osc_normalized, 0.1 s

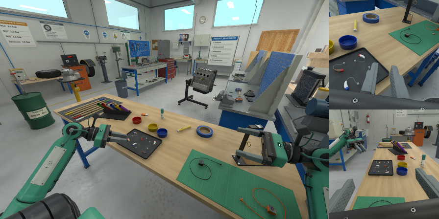R 581 -17 227, -4 100 -7, 98 5 17, 110. L 413 459 145, 65 -65 -39, -71 -70 -3, 22. Camera 131 50 545, 76 46 -46, 52 -85 0

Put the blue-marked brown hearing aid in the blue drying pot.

[0.000, 0.000, 0.000, 0.000, 0.000, 0.000, -1.00, 0.065, -0.018, -0.070, 0.053, 0.040, -0.084, 0.60]
